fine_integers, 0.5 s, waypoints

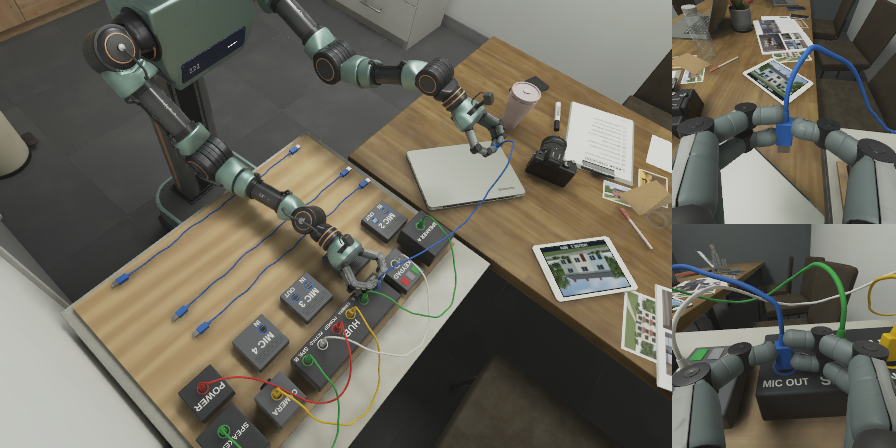R 821 -190 72, 99 -9 -10, -10 -100 -1, 7, tips 0 -14 129, 12 8 130, -12 13 130. L 867 215 238, 90 0 -43, 0 -100 0, 7, tips 0 14 129, 12 -8 130, -12 -12 130. Base. Camera 935 -638 1006, -27 47 -84, 80 60 8
82094,-18994,7186,22901,-1182,20620,679,0,-1378,12908,1151,752,13003,-1152,1269,12998,86683,21497,23816,-26594,-25,-16712,718,0,1425,12914,1151,-793,12980,-1152,-1215,13041,0,0,0

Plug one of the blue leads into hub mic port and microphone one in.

81941,-19055,6210,22938,-1174,20583,0,0,392,11682,1151,-748,12100,-1151,-225,12143,86900,21448,23638,-26648,23,-16671,0,0,225,12169,1151,160,12424,-1152,-168,12485,-35,-33,1
